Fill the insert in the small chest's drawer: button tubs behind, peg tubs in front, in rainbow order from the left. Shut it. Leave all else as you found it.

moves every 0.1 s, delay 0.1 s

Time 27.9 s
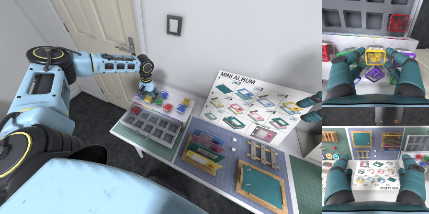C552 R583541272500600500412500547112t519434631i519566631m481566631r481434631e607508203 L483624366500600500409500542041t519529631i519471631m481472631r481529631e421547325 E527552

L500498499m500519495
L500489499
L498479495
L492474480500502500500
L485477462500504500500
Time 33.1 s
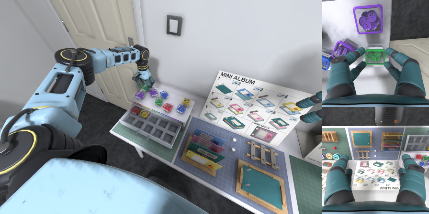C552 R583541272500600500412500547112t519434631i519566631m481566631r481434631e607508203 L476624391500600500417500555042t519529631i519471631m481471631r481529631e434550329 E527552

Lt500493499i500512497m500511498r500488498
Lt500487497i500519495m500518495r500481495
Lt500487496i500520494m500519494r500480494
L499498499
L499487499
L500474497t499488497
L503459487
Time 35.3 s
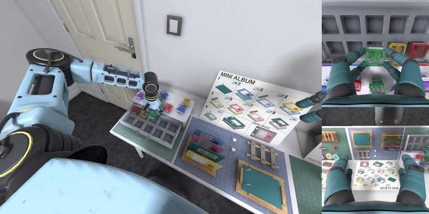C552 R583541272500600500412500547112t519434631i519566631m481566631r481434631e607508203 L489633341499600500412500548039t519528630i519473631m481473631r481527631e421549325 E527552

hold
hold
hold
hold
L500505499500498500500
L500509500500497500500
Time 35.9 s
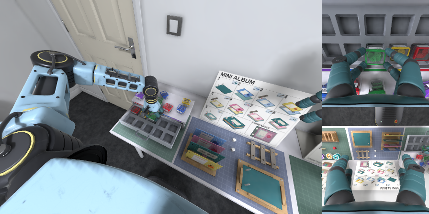C552 R583541272500600500412500547112t519434631i519566631m481566631r481434631e607508203 L489635341500600500412500548039t519528630i519473631m481473631r481527631e421550325 E527552

L500513500500496500500
L500512500t500491498i500515496m500514496r500486496
L500509500500498500500t500497500i500505499m500505499r500495499
Lt500501500i500499500m500499500r500501500
Lt500503500i500497500m500497500r500503500
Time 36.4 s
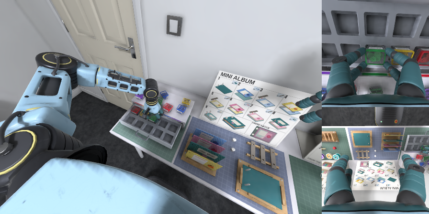C552 R583541272500600500412500547112t519434631i519566631m481566631r481434631e607508203 L489639341500600500410500544040t519528630i519472631m481472631r481527631e422551326 E527552

Lm500498500
hold
L499497499
L499487499i500499500m500499500r500502500
L500473499t500501500i500498500m500497500r500503500
L501453501
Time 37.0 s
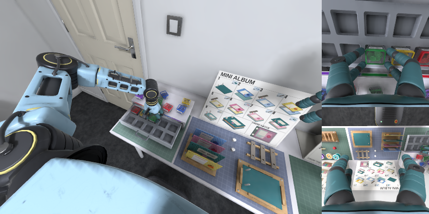C552 R583541272500600500412500547112t519434631i519566631m481566631r481434631e607508203 L489638341500600500410500544046t519531630i519469631m481470631r481530631e421550325 E527552

L503439505500501500500t500502500i500498500e491478495
L510443520500511500500t500501501e505479501
L518456537500522500500t500501501e521483508
L526475554500532501500e539491515
L532489565500537500500e549499517
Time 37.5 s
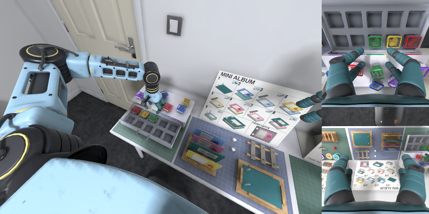C552 R583541272500600500412500547112t519434631i519566631m481566631r481434631e607508203 L493618348500600500417500555049t519533631i519467631m481467631r481532631e424543326 E527552

L532497564500537500500e554504516
L529500558501534500500
L523501545502527500500
L516501533502520499500
L510501520
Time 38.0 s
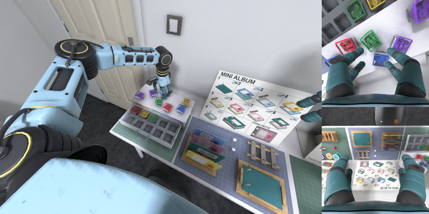C552 R583541272500600500412500547112t519434631i519566631m481566631r481434631e607508203 L504617369499600499447501585050t519533631i519467631m481467631r481532631e440545330 E527552

L504500510
L501500503501502500500
L500500500501501500500
hold
hold
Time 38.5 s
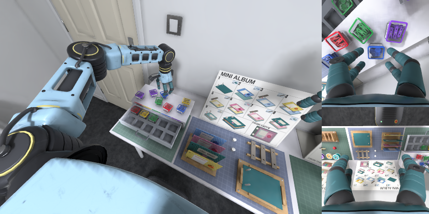C552 R583540272500600500412500547112t519434631i519566631m481566631r481434631e607508203 L506617374500600500456500590050t519533631i519467631m481467631r481532631e445546331 E527552

L500508499
L500515500500501500500
L500520500
L500519500t500495500i500505500m500505500r500495500
L500514499
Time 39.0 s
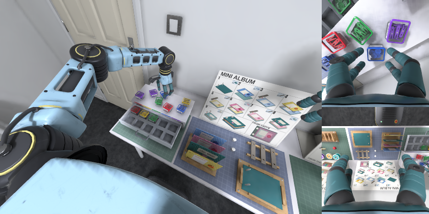C552 R583541272500600500412500547112t519434631i519566631m481566631r481434631e607508203 L507621375500600500457500590049t519533631i519467631m481467631r481532631e446549331 E527552

Lt500495500
Lt500495500i500501500m500505500r500495500
Lt500496499i500505499
Lt500492497i500513497m500512497r500488497
Lt500487496i500521494m500520494r500481494
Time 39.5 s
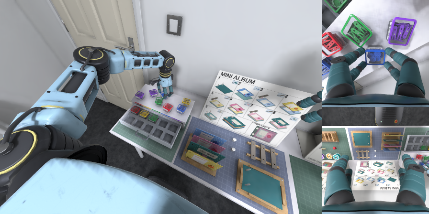C552 R583541272500600500412500547112t519434631i519566631m481566631r481434631e607508203 L507624375500600500457500590040t519527631i519471631m481472631r481527631e446550331 E527552

L499500499i500521494m500520494r500481494
L499498499
L499489499r500482495
L499477498
L499461492500498500500e494479499
L499452483500495500500
L497460463500485500500
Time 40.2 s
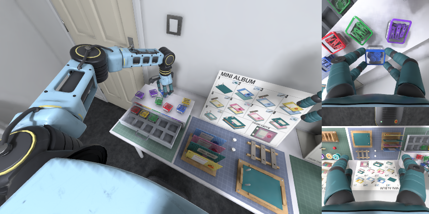C552 R583541272500600500412500547112t519434631i519566631m481566631r481434631e607508203 L507619374500600500456500590039t519527630i519472630m481473631r481527630e445547331 E527552

L496475444500476500500
L494489429500469500500
L494497422499465500500e472492493
L494503422499464500500e476492493
L495512426498465500500
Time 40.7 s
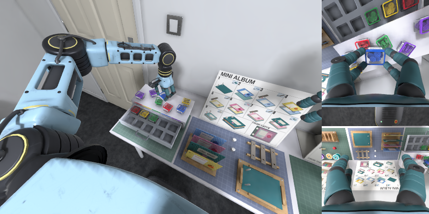C552 R583541272500600500412500547112t519434631i519566631m481566631r481434631e607508203 L505609351500600502428499570039t519527630i519472630m481473631r481527630e432540328 E527552

L496530443498475500500
L497548462498485500500
L498557480
L498556491
L499545496
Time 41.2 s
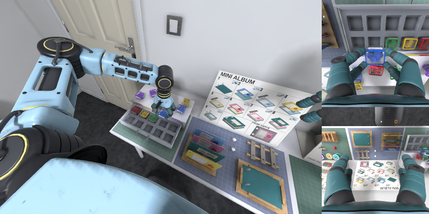C552 R583541272500600500412500547112t519434631i519566631m481566631r481434631e607508203 L504623334500600500412499548039t519527630i519472630m481473631r481527630e432545329 E527552

L499534498e509511503
L499520498e507506502
hold
hold
hold
